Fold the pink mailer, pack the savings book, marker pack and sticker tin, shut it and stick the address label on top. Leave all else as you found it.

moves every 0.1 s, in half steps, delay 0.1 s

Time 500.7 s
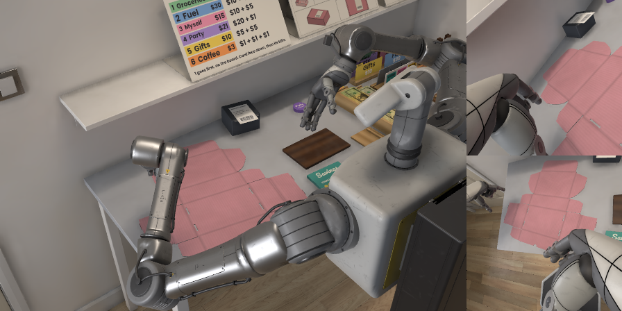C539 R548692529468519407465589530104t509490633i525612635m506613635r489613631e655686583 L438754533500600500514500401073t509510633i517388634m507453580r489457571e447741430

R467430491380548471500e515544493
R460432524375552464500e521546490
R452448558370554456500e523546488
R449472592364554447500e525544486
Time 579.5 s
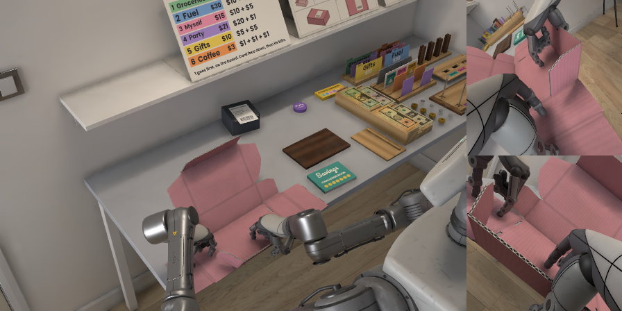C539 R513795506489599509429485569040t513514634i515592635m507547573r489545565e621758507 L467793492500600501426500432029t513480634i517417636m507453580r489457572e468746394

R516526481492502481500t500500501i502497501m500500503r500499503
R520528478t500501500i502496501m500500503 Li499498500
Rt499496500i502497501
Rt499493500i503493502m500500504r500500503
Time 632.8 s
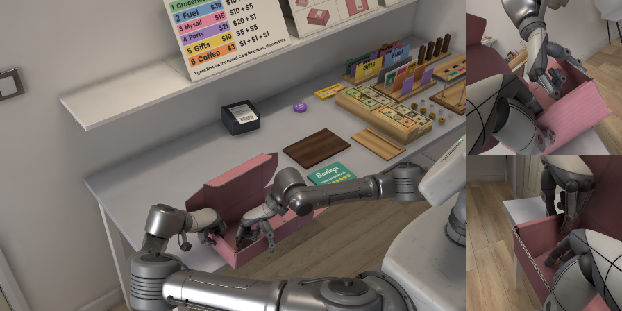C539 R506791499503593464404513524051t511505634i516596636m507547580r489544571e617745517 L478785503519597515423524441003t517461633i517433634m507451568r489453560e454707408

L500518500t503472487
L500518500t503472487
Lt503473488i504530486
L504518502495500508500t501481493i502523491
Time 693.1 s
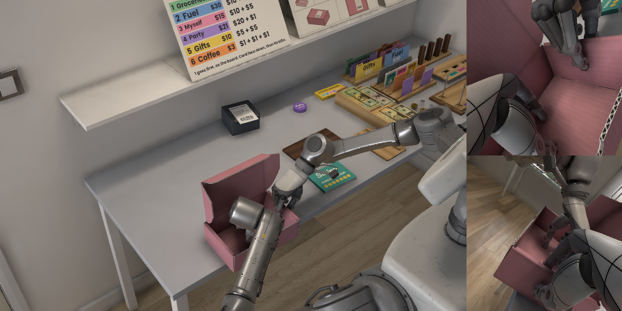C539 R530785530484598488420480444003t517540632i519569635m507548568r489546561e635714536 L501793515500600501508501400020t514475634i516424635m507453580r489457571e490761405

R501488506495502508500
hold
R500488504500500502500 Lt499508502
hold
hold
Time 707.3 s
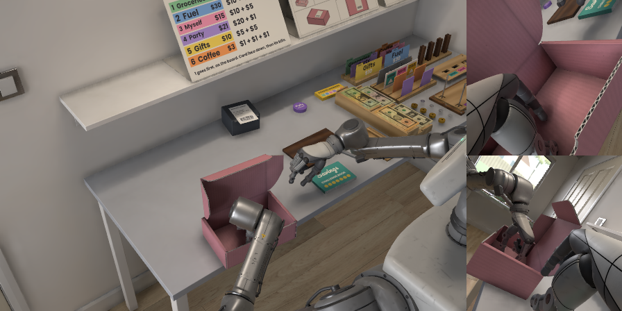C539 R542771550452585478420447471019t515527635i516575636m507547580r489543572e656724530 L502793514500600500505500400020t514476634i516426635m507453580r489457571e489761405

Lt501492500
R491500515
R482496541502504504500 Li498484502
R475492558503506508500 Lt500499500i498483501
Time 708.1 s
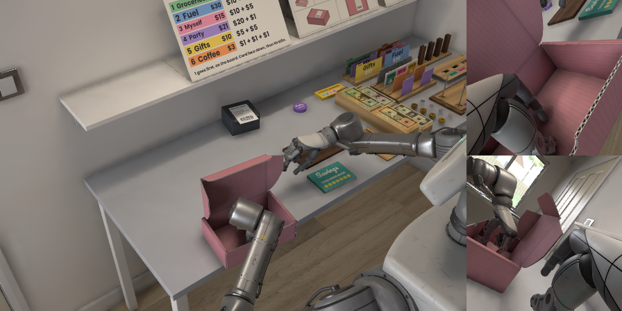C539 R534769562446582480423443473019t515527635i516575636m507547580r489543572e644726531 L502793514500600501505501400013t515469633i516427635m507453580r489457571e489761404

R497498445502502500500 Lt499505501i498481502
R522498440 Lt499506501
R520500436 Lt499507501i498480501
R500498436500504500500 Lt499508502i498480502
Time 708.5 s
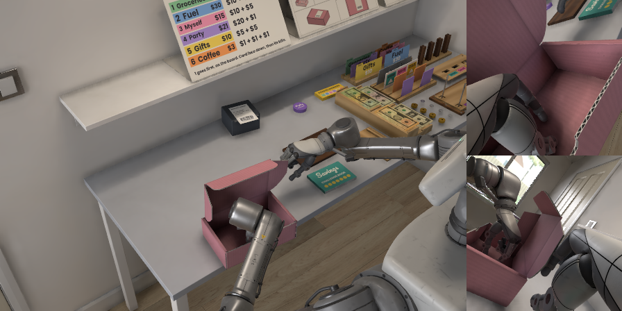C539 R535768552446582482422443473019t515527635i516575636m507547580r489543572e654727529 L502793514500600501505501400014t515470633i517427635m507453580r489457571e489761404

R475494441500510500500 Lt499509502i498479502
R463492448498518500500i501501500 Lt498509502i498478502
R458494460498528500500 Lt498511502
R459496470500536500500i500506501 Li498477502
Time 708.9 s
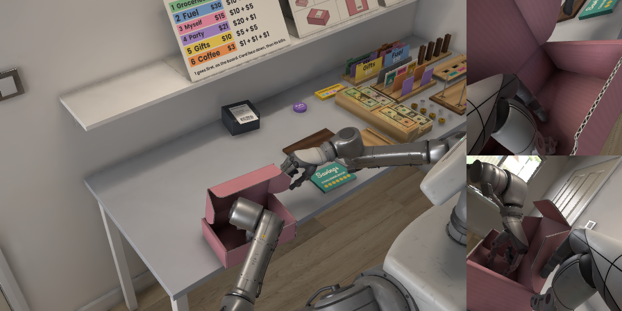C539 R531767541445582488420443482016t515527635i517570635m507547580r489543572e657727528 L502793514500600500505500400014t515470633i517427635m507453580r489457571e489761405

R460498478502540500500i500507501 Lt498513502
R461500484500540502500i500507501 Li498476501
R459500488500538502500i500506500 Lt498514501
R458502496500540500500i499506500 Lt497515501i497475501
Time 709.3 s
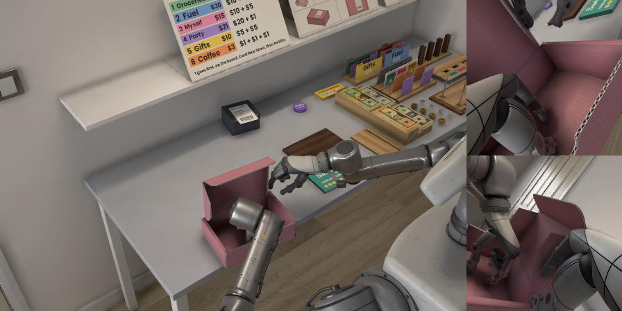C539 R523766537443582503418443505018t515527635i517573635m507548580r489543572e655726529 L502793514500600501505501400014t515470634i517427635m507453580r489457571e489761405

R458504502502540500500e450474519 Lt497516501i497475501
R459506510502534500500e449486513 Lt497515502i497474501
R460506520502526498500i499504501 Lt497514502
R478504520500508498500 Li497473501
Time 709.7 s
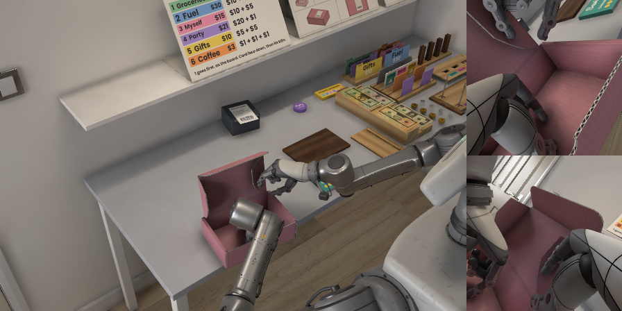C539 R515767539445582518422442526019t515527635i516576635m507548580r489543572e646723532 L502793514500600500505501400017t515473634i516426635m507453580r489457571e489761405

R508498503500484500500 Lt497515502
R531496491500470500500 Lt497515501
R539496490500464500500i499501501
R537498495500462500500 Li498474500
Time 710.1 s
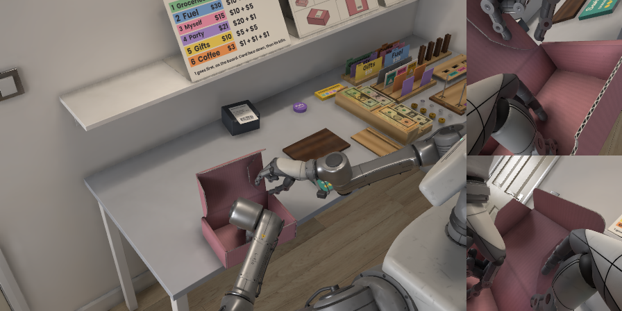C539 R519766538444582510419443514020t515527635i516578636m507547580r489543572e652724531 L502793514500600500505500400020t514475634i516424636m507453580r489457571e489761405

R536500503500462498500i500499500
R535502509498464498500
R537502513498464500500i500499499
R539502518498462500500i500499500
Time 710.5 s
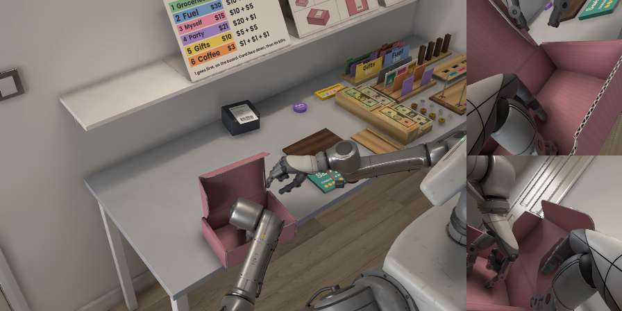C539 R526766538443582497418443495020t515527635i516577636m507547580r489543572e658727528 L502793514500600501505501400021t514476634i516424636m507453580r489457571e489761405

R544502526498462500500i500499500
R555504533500468500500i500498500 Lt498511501
R571508533500480500500
R564506526498490498500 Lt498510501
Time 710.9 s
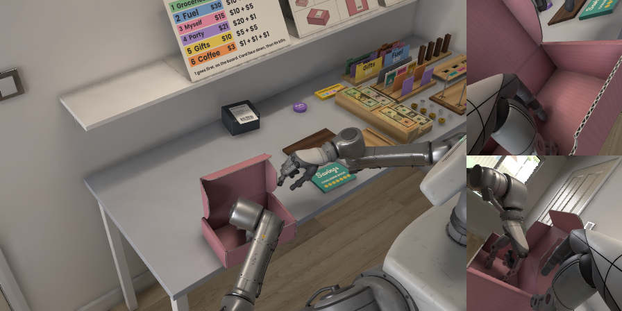C539 R537766542445582484422443475019t515527635i516576636m507547580r489543572e661727527 L502793514500600501505501400022t514477634i516424636m507453580r489457571e489761405

R533504513498494498500
R506502505 Lt499509501
hold
hold
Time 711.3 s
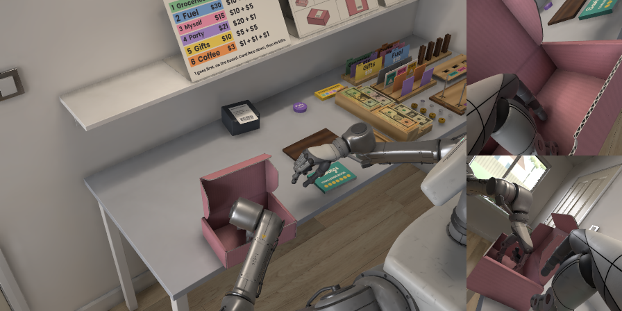C539 R543767544446582482422443473019t515527635i516575636m507547580r489543572e663726527 L502793514500600501505501400022t514476634i516424636m507453580r489457571e489761405

Lt499508501i498475499
hold
R498502504
Lt499507501i499485500
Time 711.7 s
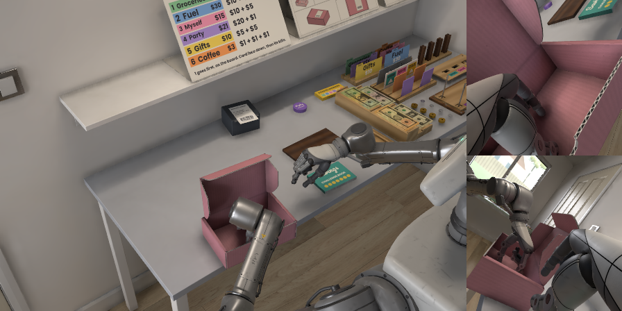C539 R543767545446582481422443473019t515527635i516575636m507547580r489543572e663726527 L502793515500600499505499400031t514477634i515407635m507453580r489457571e489761405

R496502502 Lt499506501i499496500
Lt499505501i500501501
Lt499504501i500505501
R498500500500502500500 L497540492t499503501i500508501
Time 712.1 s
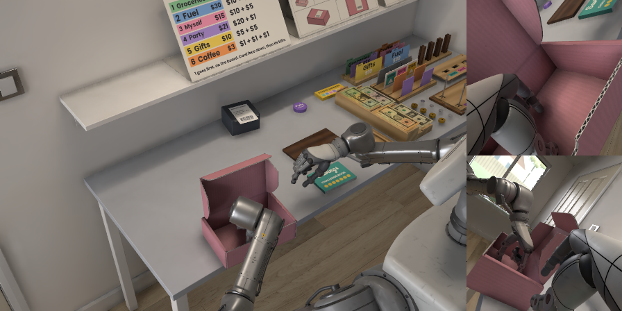C539 R543767545446582481422443473019t515527635i516575636m507547580r489543572e663726527 L502793515500600500505500400032t514478634i514407636m507453580r489457571e489761405

R503498492500514500500t499497500i500503500 L486540505496496500500i501511501
R510496481500528500500t499493500i500507500 L472540522496492500500t500501501i502514500
R514496475500536500500t498490500i500510500 L461542533496490500500t500497501i501514500
R512496475500538500500t498489500i500511500 L454542536496488500500t502491500i499509499
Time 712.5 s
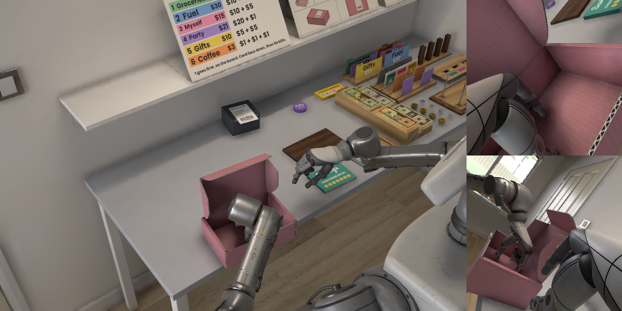C539 R546766542444582491419443486028t514521635i516581636m507547580r489543572e671726524 L499793520500600500508500400035t512490635i518424636m507453580r489457571e490759410

R510496477500538500500t498489499i500511499 L454542536496488502500t502484499i498503500
R510496477500538498500t498489499i500511499 L454540538498488502500t504478499
R508496477500538498500t498489499i500511500 L454538540500488502500t505472498i497491502
R508496477500538500500t498489500i500511500 L458536536502490502500t505469497i497488503
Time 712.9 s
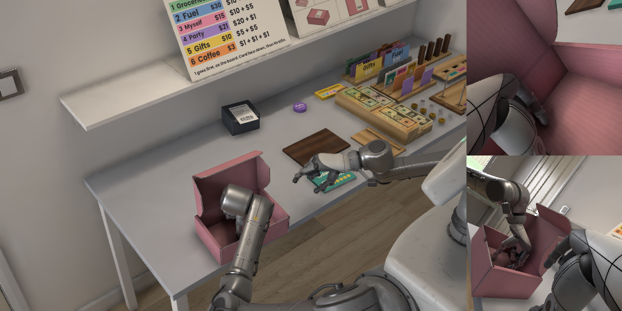C539 R548765538444583506418444509048t511507634i516595635m507547580r489543572e680723522 L491793529501600497516497401031t512490635i517434633m507453580r489457571e490754419

R510496475500538500500t498489500i500511500e514476503 L475516512508500501500t505470496i497487503
R512496475500538500500t498489500i500509500e503474508 L488488483514510501500t505474496i497482503
R514494483500538498500t498490499i500510499e497478510 L498452460518504502500t502487497i497477502
R521490490499536494500e495484508 L505414448518488504500t498511501i499484500
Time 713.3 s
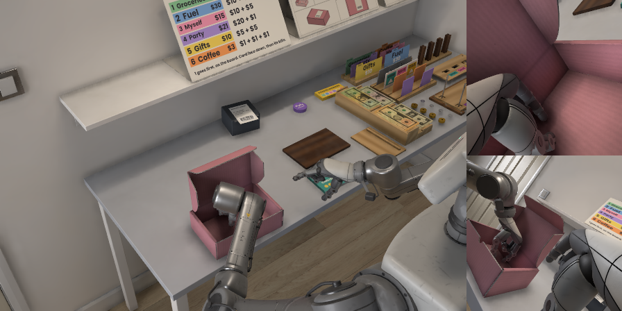C539 R550764535448583521424444532070t509493634i516609635m507547580r489543572e681718523 L488790528500600504514504401012t517462631i515416636m507453580r489457571e488755414

R535488507495534487500e497474510 L503396442512476503500t497518502i501499499
R544492526492532483500e499460514 L493396443506472501500t497516502i502506499
R544496540490532481500 L474418435500476500500
R542496544488532479500 L455446422498482500500
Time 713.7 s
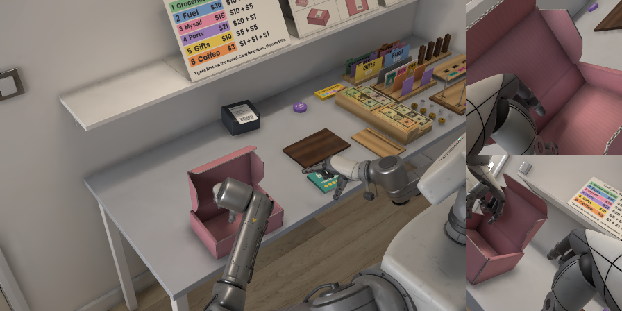C539 R560763539462589526429454553074t509490633i516612634m507547580r489543572e682711525 L486769516497599510531510405030t514480634i516416635m507453580r489457571e485757407

R538494546484526476500 L446462411498486500500i500501500
R534494549480518474500 L443466404498488500500
R529494555478512474500 L443466402498488500500e464492428
R525496557476510474500 L443466404498490498500t500502500i500499500
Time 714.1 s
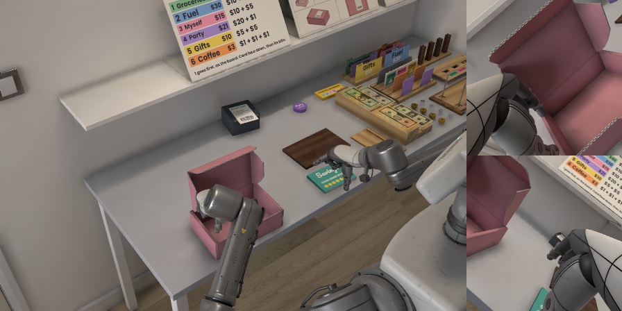C539 R569763551484598515432478569074t509490633i516612634m507547580r489543572e681699527 L473761495496599509540510409030t513481634i516417635m507453580r489457571e478757393

R516496540484506480500 L442462406500492500500t499503500i500498500
R507494515 L442458408500494500500
L444450410502498500500
L444442414504502502500
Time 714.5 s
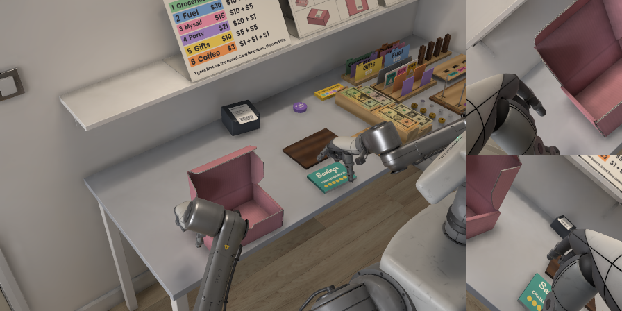C539 R570762555490599510432486572074t509490633i516612634m507547580r489543572e679693529 L462753479495599510543512410034t513484634i516415635m507453580r489457571e472753377

L443440416506504503500
R500500498 L443442418506504503500
L443442416506504503500
L445440417504502502500
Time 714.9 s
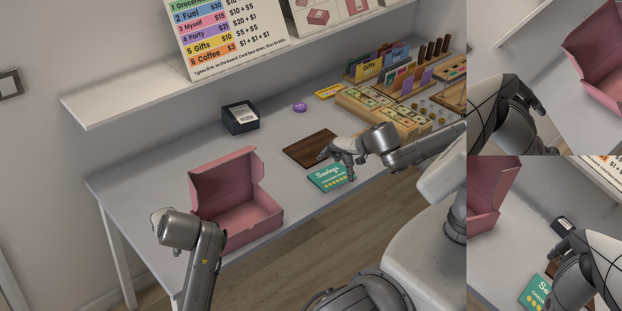C539 R570762555490599510432486572074t509490633i516612634m507547580r489543572e679693529 L450741462493599515540517410034t513484634i516415635m507453580r489457571e466747360

L445440417506502503500
L445442419506504503500
L445442419506504503500e496468439
L447442421506504503500e499470448
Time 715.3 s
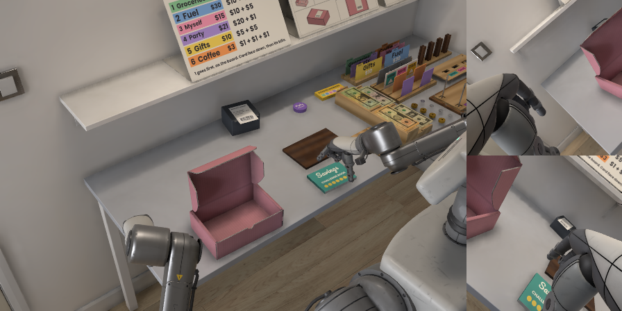C539 R570762554490599510432486572074t509490633i516612634m507547580r489543572e679693529 L438729445492598520537522410034t513484634i516415635m507453580r489457571e465739345

L465460447
L486484477
L498498496
hold
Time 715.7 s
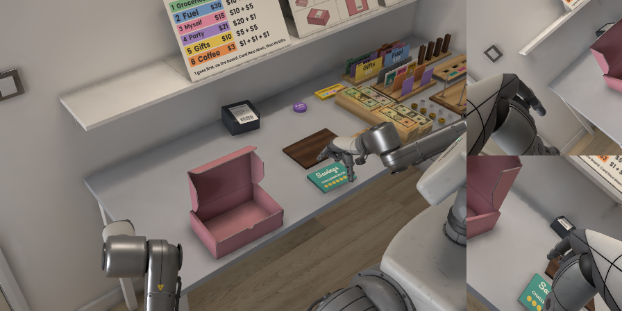C539 R570762554490599510432486572074t509490633i516612634m507547580r489543572e679693529 L433724439492597522536523410034t513484634i516415635m507453580r489457571e465737340

hold
hold
hold
R504496496 L504498498
hold
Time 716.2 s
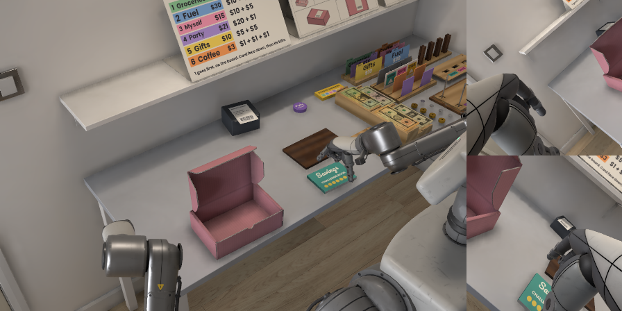C539 R570762554490599510432486572074t509490633i516612634m507547580r489543572e679693529 L433724439491597521536523410034t513484634i516415635m507453580r489457571e465736340

R504498496
hold
hold
hold
R500498498e498512500
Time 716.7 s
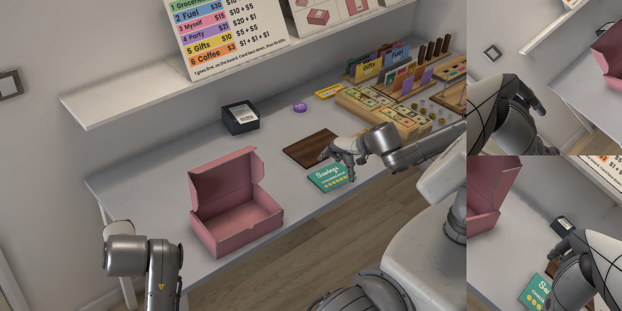C539 R571762554490599510432486572074t509490633i516612634m507547580r489543572e680693529 L433724439491597521536523410034t513484634i516415635m507453580r489457571e465736340

Re503540494
Re511564487
Re510576483
Re506580480
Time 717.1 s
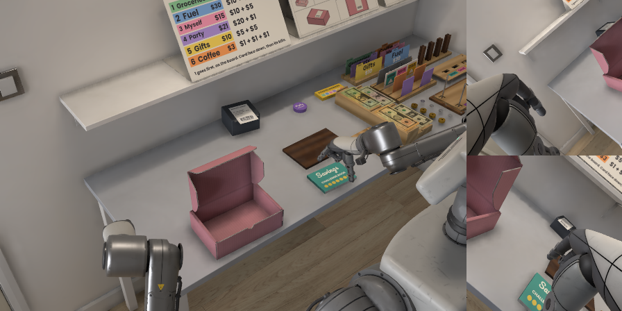C539 R571762554490599510431486571074t509490633i516612634m507547580r489543572e682704526 L433724439491597521536523410034t513484634i516415635m507453580r489457571e465736340

Re500586478
Re494590475
Re489596471
Re481600466
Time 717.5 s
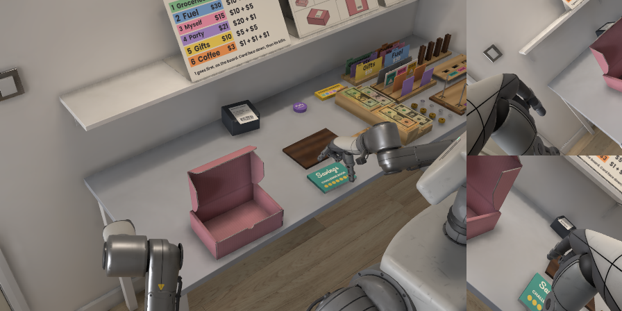C539 R571762554490599510431486571074t509490633i516612634m507547580r489543572e682722521 L433724439491597521536523410034t513484634i516415635m507453580r489457571e465736340

Re471604461
Re462606456
Re463582464
hold
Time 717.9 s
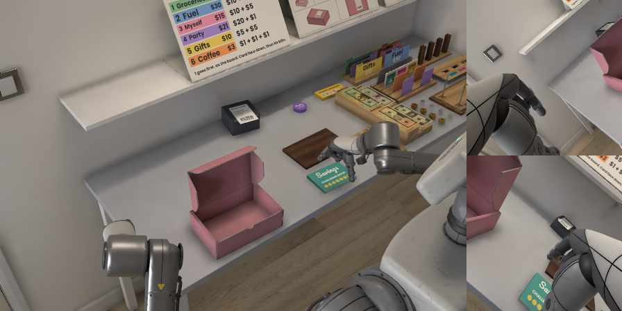C539 R571762554490599510432486572074t509490633i516612634m507547580r489543572e677742512 L433724439491597521536523410034t513484634i516415635m507453580r489457571e465736340

hold
hold
hold
B506502499
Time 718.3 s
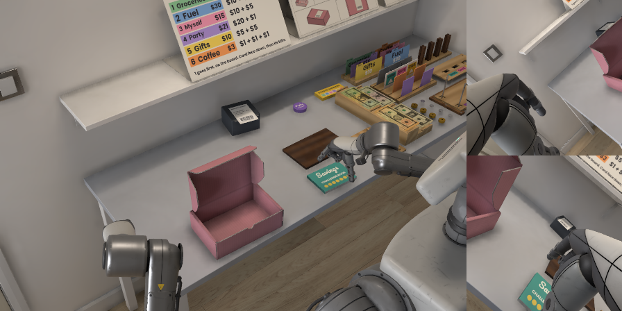C539 R571762554490599510432486572074t509490633i516612634m507547580r489543572e676743512 L433724439491597521536523410034t513484634i516415635m507453580r489457571e465736340

B519505498
B532508497
B539509497
B538509496
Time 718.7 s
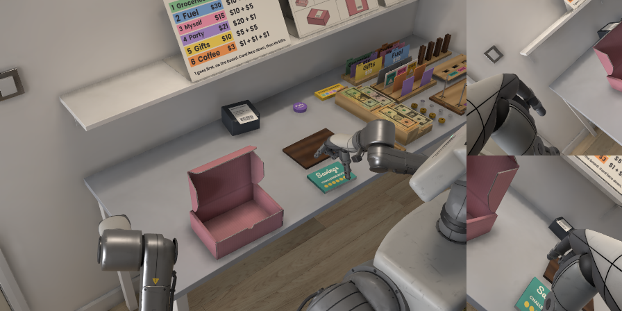C539 R563762562490599510432486572074t509490633i516612634m507547580r489543572e667743519 L425724447492597521536523409034t513484634i516415635m507453580r489457571e455736349

B529507497
B515504498
hold
hold
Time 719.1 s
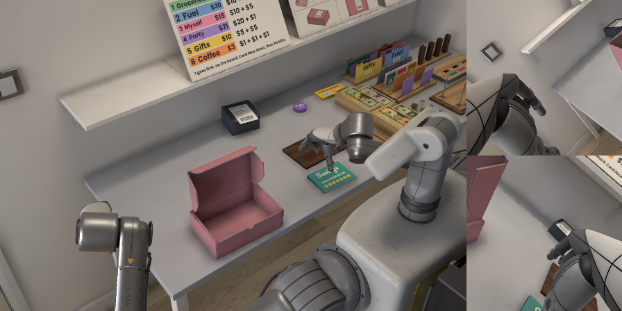C539 R558762567491599511433486573074t509490633i516612634m507547580r489543572e663742523 L419724453492597521535523409034t513484634i516415635m507453580r489457571e449736354

hold
hold
hold
hold
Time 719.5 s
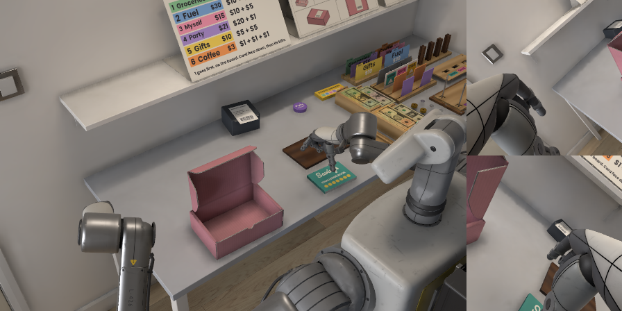C539 R558762567491599510433486573074t509490633i516612634m507547580r489543572e662743523 L419724454492597521535523409034t513484634i516415635m507453580r489457571e449736355

hold
hold
hold
hold
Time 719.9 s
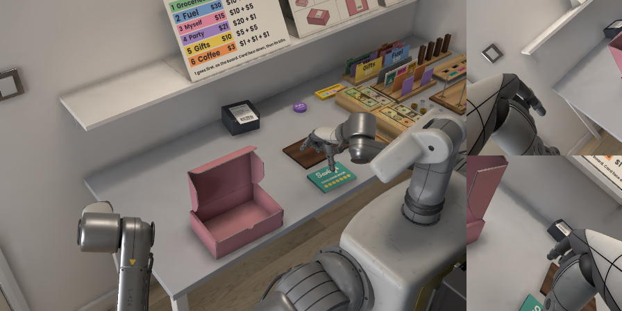C539 R558762567490599511433486573074t509490633i516612634m507547580r489543572e662742523 L419723453492597521535523409034t513484634i516415635m507453580r489457571e449736355

R525512516496512498500
R551526533492524495500
R563532540491530493500
R563532540491530493500
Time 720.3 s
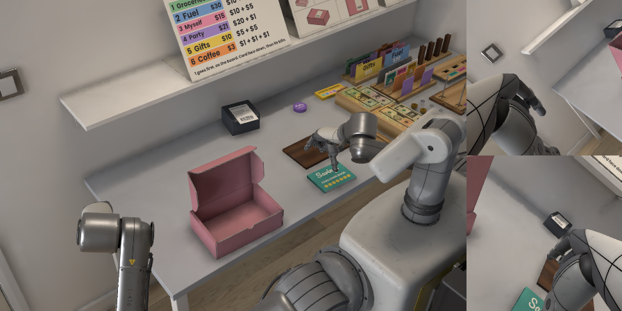C539 R565765571494600508441490580074t509490633i516612634m507547580r489543572e665743522 L419724453492597521535523409034t513484634i516415635m507453580r489457571e449736355

R561532540491530493500
R557530537493526493500
R538518524496516496500
hold
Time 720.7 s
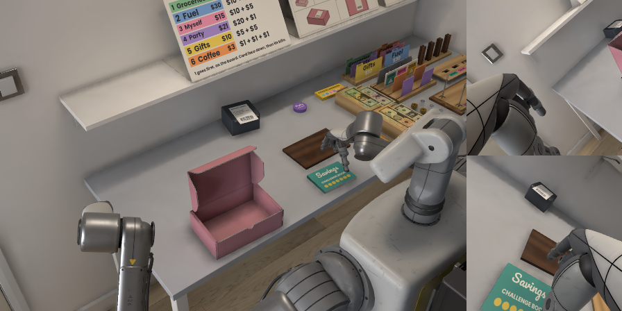C539 R577772579499600502457498590074t509490633i516612634m507547580r489543572e668743520 L419724453492597521535523409034t513484634i516415635m507453580r489457571e449736355

R502498498500502500500
hold
R498504500
R495534506
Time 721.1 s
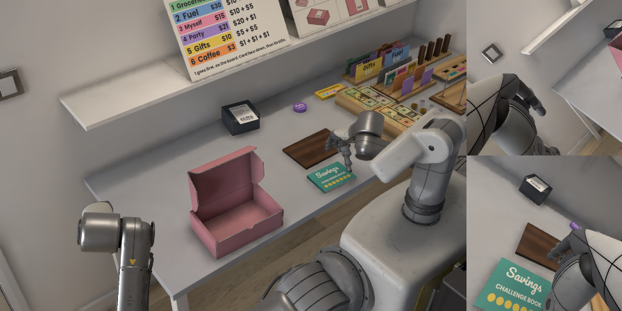C539 R577772579499600501459498591074t509490633i516612634m507547580r489543572e667743520 L419724453492597521535523409034t513484634i516415635m507453580r489457571e449736355

R491564511
R491574509
R493568505
R500558502
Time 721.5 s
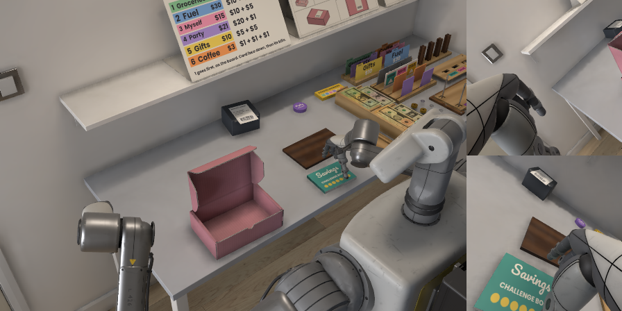C539 R575785581499600501459499591074t509490633i516612634m507547580r489543572e664749516 L419724454492597521535523409034t513484634i516415635m507453580r489457571e449736355

R502548498502500500500
R502528498
hold
hold
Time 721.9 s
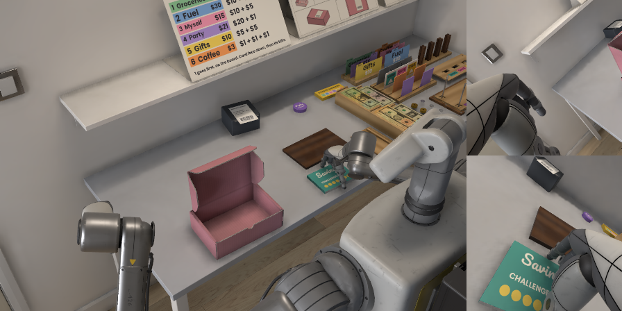C539 R575794582499600502459498591074t509490633i516612634m507547580r489543572e664752514 L419724453492597521535523409034t513484634i516415635m507453580r489457571e449736355

hold
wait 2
Re499494506
R502498500
hold
